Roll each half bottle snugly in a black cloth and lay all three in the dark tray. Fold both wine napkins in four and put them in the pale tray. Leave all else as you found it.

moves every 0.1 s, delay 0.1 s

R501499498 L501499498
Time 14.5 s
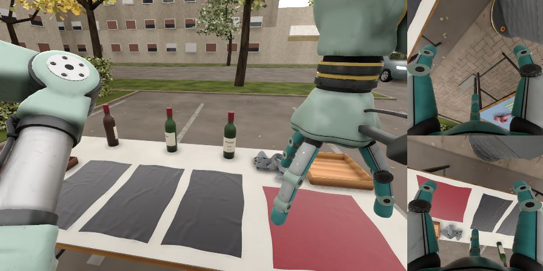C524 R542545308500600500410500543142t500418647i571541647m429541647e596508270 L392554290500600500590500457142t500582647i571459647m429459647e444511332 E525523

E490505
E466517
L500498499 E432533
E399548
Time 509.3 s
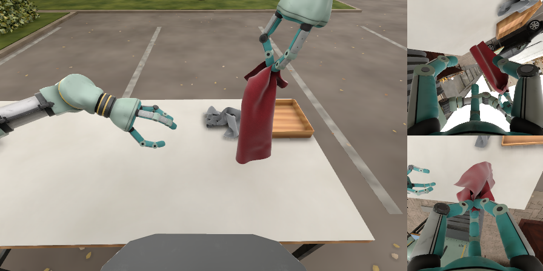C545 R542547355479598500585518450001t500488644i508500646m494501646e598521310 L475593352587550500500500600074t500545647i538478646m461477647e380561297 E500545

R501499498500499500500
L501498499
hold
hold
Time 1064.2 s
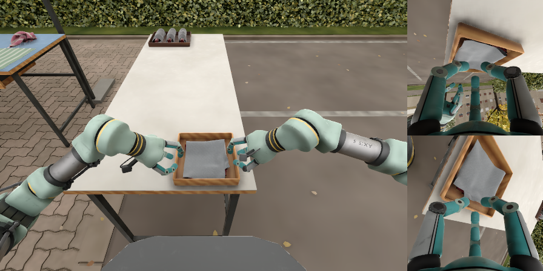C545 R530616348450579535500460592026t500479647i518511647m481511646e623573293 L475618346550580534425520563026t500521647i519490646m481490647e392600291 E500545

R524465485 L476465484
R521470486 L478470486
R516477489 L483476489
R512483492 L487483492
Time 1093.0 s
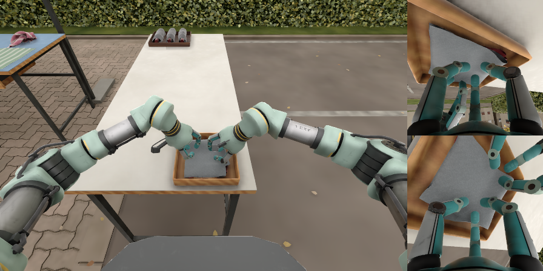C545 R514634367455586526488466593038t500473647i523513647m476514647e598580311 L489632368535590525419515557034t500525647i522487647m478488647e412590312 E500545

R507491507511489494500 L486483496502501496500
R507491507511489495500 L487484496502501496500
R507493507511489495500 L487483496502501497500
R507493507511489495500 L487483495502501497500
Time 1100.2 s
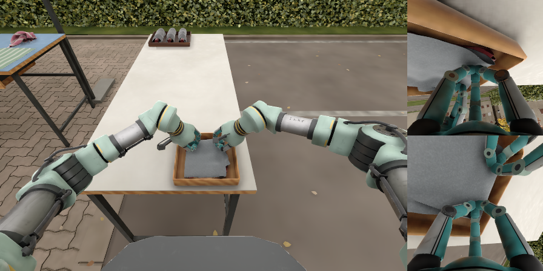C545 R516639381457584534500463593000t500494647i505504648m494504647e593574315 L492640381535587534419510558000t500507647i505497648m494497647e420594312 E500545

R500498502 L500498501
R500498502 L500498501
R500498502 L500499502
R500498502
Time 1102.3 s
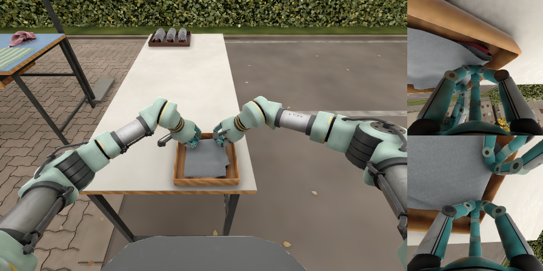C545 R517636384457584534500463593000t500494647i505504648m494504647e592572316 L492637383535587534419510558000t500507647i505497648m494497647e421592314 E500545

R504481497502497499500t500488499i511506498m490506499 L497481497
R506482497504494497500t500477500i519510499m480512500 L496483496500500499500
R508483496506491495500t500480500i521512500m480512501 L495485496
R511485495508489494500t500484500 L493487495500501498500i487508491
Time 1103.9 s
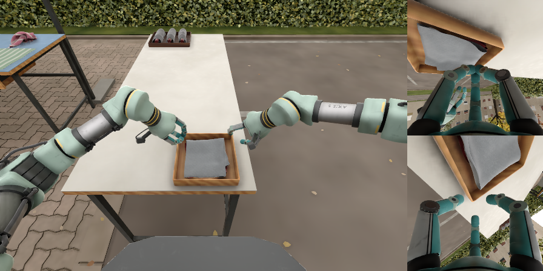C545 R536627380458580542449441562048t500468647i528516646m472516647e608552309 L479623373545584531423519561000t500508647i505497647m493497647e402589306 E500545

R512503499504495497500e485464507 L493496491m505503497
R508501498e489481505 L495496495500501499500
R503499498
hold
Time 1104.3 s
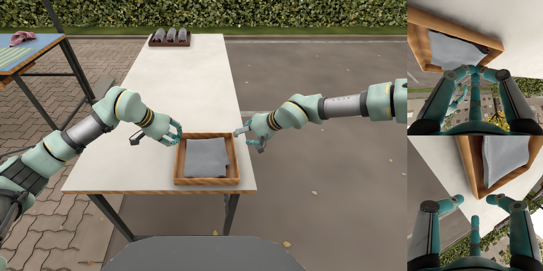C545 R540627380458580543444440557048t500468647i528516646m472516647e605540311 L477620371547583531424520561000t500508647i506497647m493497647e400589305 E500545

hold
hold
hold
hold
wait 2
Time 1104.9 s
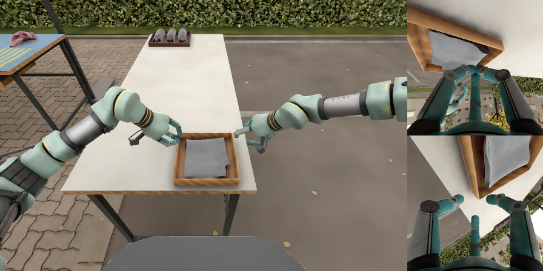C545 R540628380458580543444440557048t500468647i528516646m472516647e605541311 L477621370547583530424520561000t500508647i506497647m493497647e400589305 E500545

R498499497 Lt500497498
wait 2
Li495502497
Lt500496498
hold
L501499498m504503497
L503500498500499500500
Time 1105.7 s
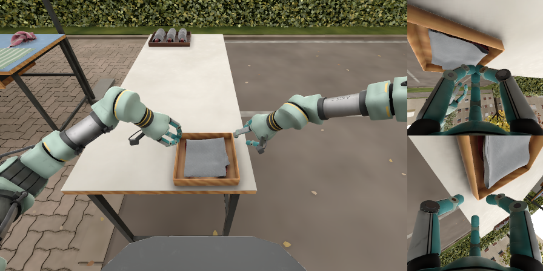C545 R540628380458580543444440557048t500468647i528516646m472516647e604540311 L477621371547583530424520561000t500508646i506497647m493497647e400589305 E500545

L506501498500499501500
L509503498
L512503497499500502500
L514505496499499502500
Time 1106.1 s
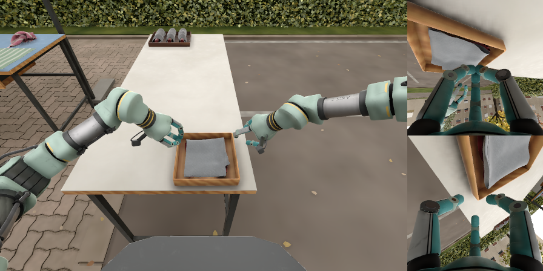C545 R540628380458580543444440557048t500468647i528516646m472516647e604540311 L480622370546583531423520561000t500508646i506497647m493497646e402589306 E500545

L516506496499499503500
L519509496499499503500
L521509496499499503500
L521510496499499503500
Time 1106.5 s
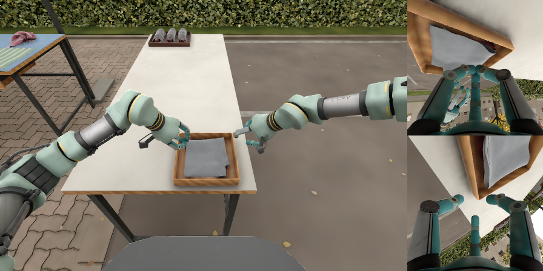C545 R540628380458580543444440557048t500468647i528516646m472516647e604540311 L486625369542585530422518560000t500508646i506497647m493497646e408590309 E500545

L521511495499499503500
L521511495499499503500
L521512495499499503500
L521511495500499503500
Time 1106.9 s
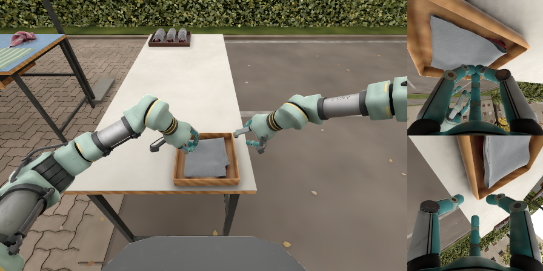C545 R540628380458580543444440557048t500468647i528516646m472516647e604540311 L493629368539587529420516558000t500508646i506497647m493497646e414592311 E500545

L521512495500499503500
L520513496500499502500
L516514496499499502500e516502505
L510514497e510500504
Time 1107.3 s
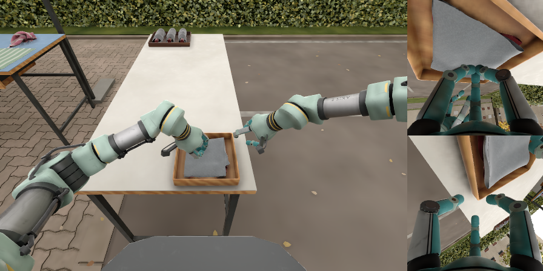C545 R540628380458580543444440557048t500468647i528516646m472516647e604540311 L501635367535589529419514557000t500508646i506497647m493497646e421594313 E500545

L505513498e506500502
L502512499
L501510499
L500508499
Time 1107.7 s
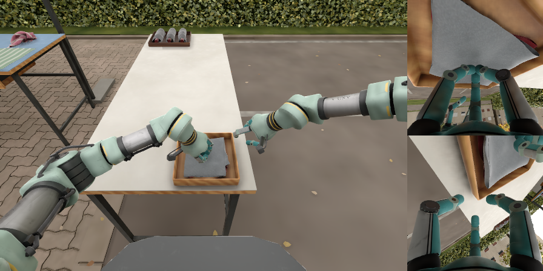C545 R540627380458580543444440557048t500468647i528516646m472516647e604540311 L503640366534589529419513557000t500508646i506497647m493497646e422594313 E500545

L500505498
hold
L499500499
hold
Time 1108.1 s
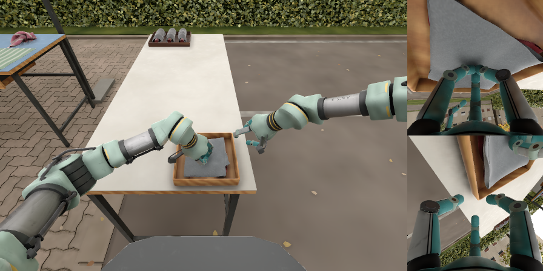C545 R540628380458580543444440557048t500468647i528516646m472516647e604540311 L503642366535589529419513557000t500508646i506497647m493497646e423595312 E500545

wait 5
L500500499
hold
L500501499
L499501499
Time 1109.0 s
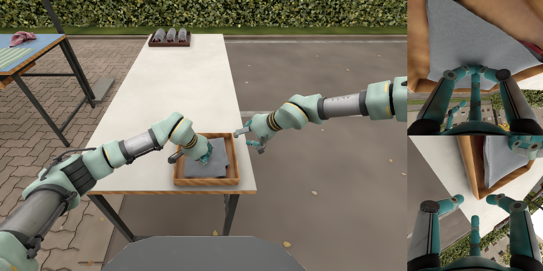C545 R540628380458580543444440557048t500468647i528516646m472516647e604540311 L503642366535589529419513557000t500508646i506497647m493497646e423595312 E500545

L499501499
Lt500495497i493504496m507504496
Lt500491496i489506494m511506494
Lt500490496i487507493m513507493
Lt500490496
Li487508492
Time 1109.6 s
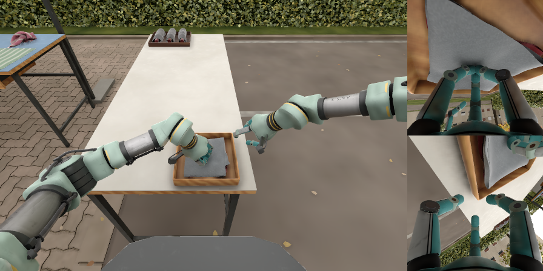C545 R540628380458580543444440557048t500468647i528516646m472516647e604540311 L503643366535589529419513557000t500507647i505497647m493497647e423596312 E500545

hold
Lm513507492
Lt500490495
hold
hold
hold
hold
hold
L499500499
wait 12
L498500499
L497500498
L495500498
L495500497
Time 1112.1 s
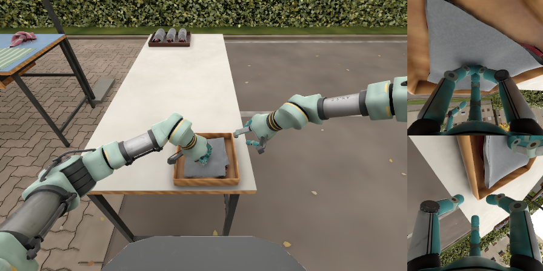C545 R540628380458580543444440557048t500468647i528516646m472516647e604540311 L502643366535589529419513557000t500507647i504496647m493497647e422596312 E500545

L494500497m514507492
L494500497
L494500497
L495500497
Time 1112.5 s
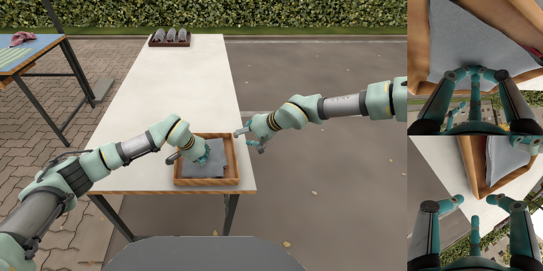C545 R540628380458580543444440557048t500468647i528516646m472516647e604540311 L501643366535589529419513557000t500507647i504496647m493497647e420596311 E500545

L495500497
L495500497
L494500497
L495500497
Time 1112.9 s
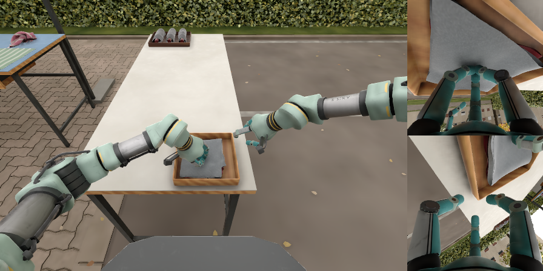C545 R540628380458580543444440557048t500468647i528516646m472516647e604540311 L499643365535589529419513557000t500507647i504496647m493497647e419596311 E500545

L496500497
hold
hold
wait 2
R497498496 L498497499
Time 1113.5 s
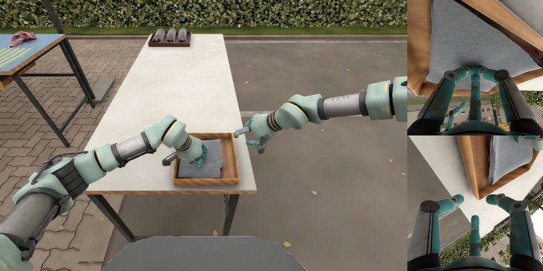C545 R540628380458580543444440557048t500468647i528516646m472516647e604540311 L498643365535589529419513557000t500507647i504496647m493497647e418596310 E500545

R495497494 L498493499
R492496491 L498488499
R490495489 L498484498t500491495m513507492
R488496487 L496481498t500501498i497502496m503501496
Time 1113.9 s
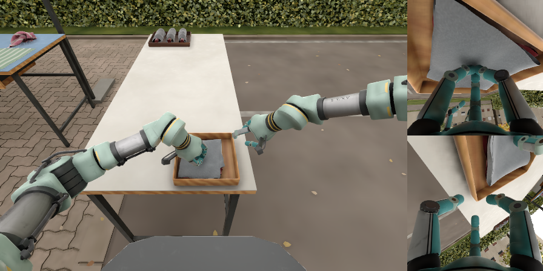C545 R538627378458580543444440557048t500468647i528516646m472516647e604539311 L498640365535589529419513557000t500507647i505497647m493497647e418594311 E500545

R486497485 L494479498501500499500t500516500i517491500m485490500
R485498483 L490479498501501498500t500532500i527485500m475484500
R484499482 L486480497501501497500i526485501m473483501
R484500482 L482481496501501497500t500520500i520489500m481489500
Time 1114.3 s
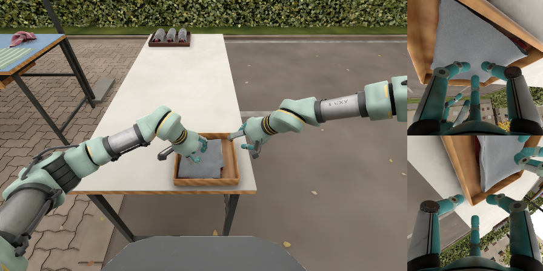C545 R533626373458580543444440557048t500468647i528516646m472516647e604540311 L495633364536588529419514558046t500534647i526485647m474485647e413591311 E500545

R483500482 L480482495501501496500
R484500483 L479483494501501496500
R485499485 L479484494501502497500
R486501487 L480484493500501497500
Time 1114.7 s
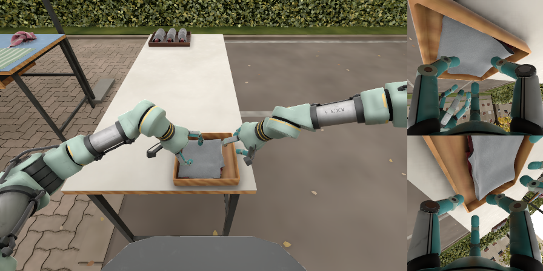C545 R528627367458580543444440557048t500468647i528516646m472516647e604542311 L488627363541586530421517559066t500542647i536480647m465479647e405590308 E500545

R486501488 L480485493500501498500
R487502489 L481485493500501498500
R487503490 L480486492501501498500
R488505490 L480486492501501498500
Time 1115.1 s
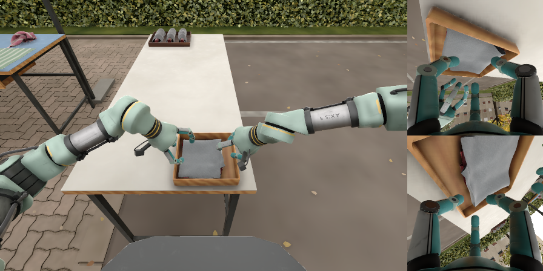C545 R523628364458580543444440557048t500468647i528516646m472516647e603545313 L481622361544585530422519560067t500542647i536480647m464479647e398588304 E500545

R488505491 L481488491501501498500
R489504493 L483489492500501498500
R491504494 L485490492
R494503496 L489492494500500499500
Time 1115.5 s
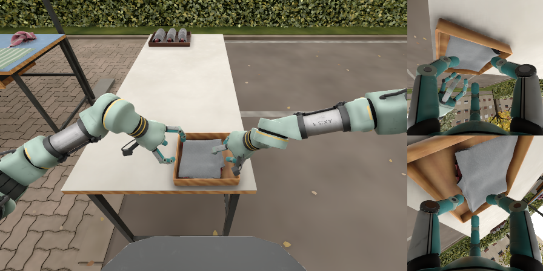C545 R519630361458580543444440557048t500468647i528516646m472516647e601548314 L474618358546584530423520561067t500542647i536480647m464479647e392586300 E500545

R497502497 L492494495
R499501498
L498498498
hold
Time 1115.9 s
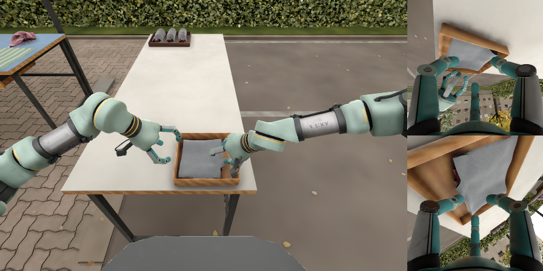C545 R518631361458580543444440557048t500468647i528516646m472516647e600549314 L472617357546583530423521561067t500542647i536480647m464479647e390585299 E500545

R500499499
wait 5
R501498499 L501498499
hold
hold
R501499499
hold
hold
R499500499
R498501499499500499500
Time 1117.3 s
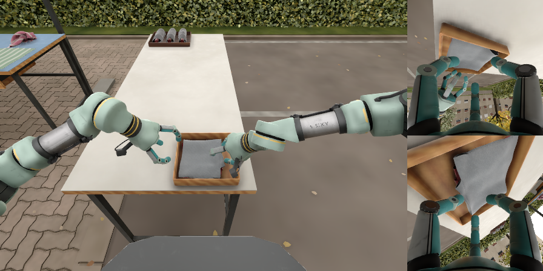C545 R518631361458580543444440557048t500468647i528516646m472516647e600549314 L472617357546584530423521561067t500542647i536480647m464479647e390585299 E500545

R496502499498500498500
R495503499497500497500
R495504499497500497500
R496505499497500497500
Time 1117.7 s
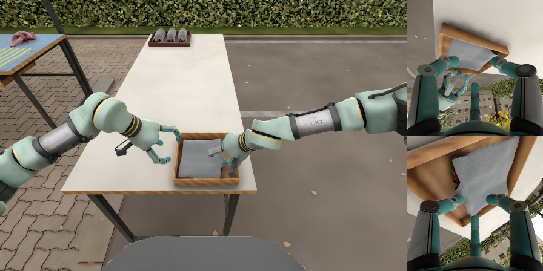C545 R516632361460583540442444559048t500468647i528516646m472516647e597547316 L472617357546584530423521561067t500542647i536480647m464479647e390585299 E500545

R496504499497500497500
R497504499 L501498498
R498505499
R500506499
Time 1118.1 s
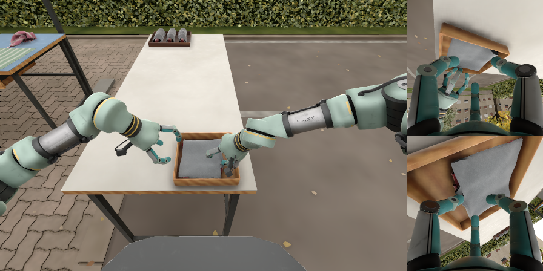C545 R515635361462585538440447560048t500468647i528516646m472516647e594547318 L472617357546583530423521561067t500542647i536480647m464479647e390585299 E500545

R500506499
R500505499
R500505498
R500504498
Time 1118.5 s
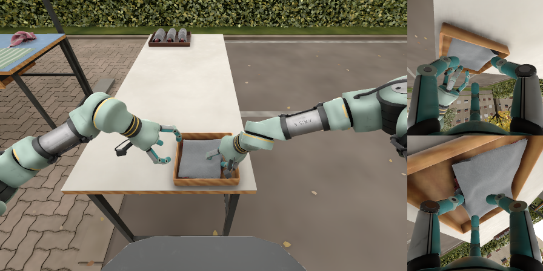C545 R515637361462585538440447560048t500468647i528516646m472516647e593549318 L472617357546584530423521561067t500542647i536480647m464479647e390585299 E500545

R501503498
hold
R501500499
hold
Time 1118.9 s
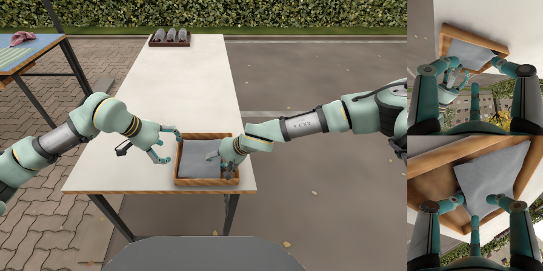C545 R515638361462585538440447560048t500468647i528516646m472516647e593550318 L472617357546584530423521561067t500542647i536480647m464479647e390585299 E500545

R500499499
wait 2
R499499499
R497499501
R496499502
R495498503501500501500
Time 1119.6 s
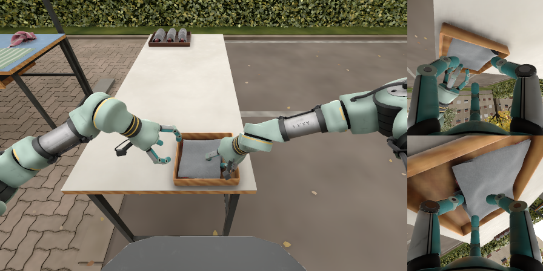C545 R514638362462585538440447560048t500468647i528516646m472516647e592550319 L472617357546584530423521561067t500542647i536480647m464479647e390585299 E500545

R495498502502500502500
R496498502503500503500
R496498502504500504500 L501499499
R496497502504501504500
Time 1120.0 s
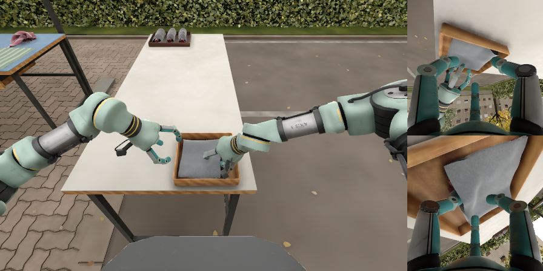C545 R513638363460582540442443558048t500468647i528516646m472516647e593552318 L472617357546583530423521561067t500542647i536480647m464479647e390585299 E500545

R497496501505501504500
R497496501505500505500
R498496501505500505500
R498495501505500505500
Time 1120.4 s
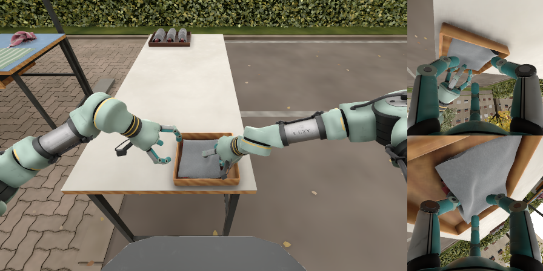C545 R511637364455577545446437555048t500468647i528516646m472516646e595557317 L472617357546584530423521561067t500542647i536480647m464479647e390585299 E500545

R499493500504500504500
R499493499504500504500
R499493499503500503500
R500496499502500502500
